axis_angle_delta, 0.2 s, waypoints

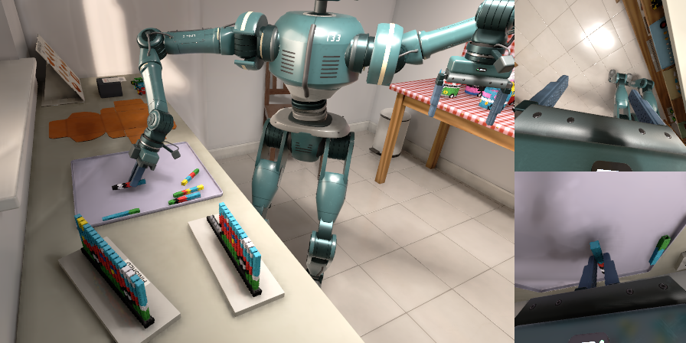R 438 -455 37, 36 -34 -87, 70 71 2, 13. L 348 391 361, 0 0 -100, 0 -100 0, 110. Base. Camera 1187 164 628, -82 -24 -51, -31 95 4

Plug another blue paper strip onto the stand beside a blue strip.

right position: 0.1 1.6 2.5; rotation: 0.74 -0.42 -0.52 12.2; gripper: 0.8
left position: 0.0 0.0 0.0
base: 0.0 0.0 0.0
